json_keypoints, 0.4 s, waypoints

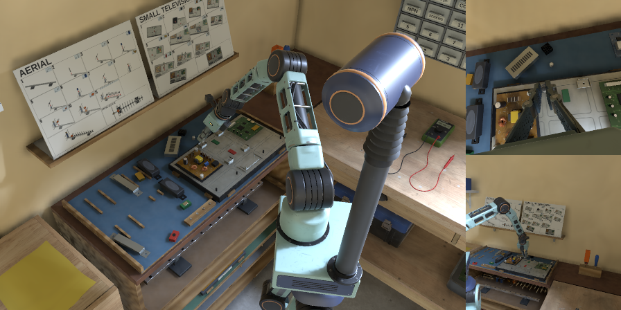R 419 -542 89, 45 -23 -86, -45 -89 0, 12. Base. Camera 125 856 1299, 9 -73 -68, -99 -14 1
{"arm": {"points": [364.9, -514.6, 193.0, 426.1, -527.7, 89.4, 412.0, -556.1, 89.5]}, "base": [0.0, 0.0, 0.000]}

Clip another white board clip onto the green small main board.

{"arm": {"points": [259.2, -555.7, 199.4, 315.8, -577.9, 95.4, 305.5, -595.1, 95.4]}}
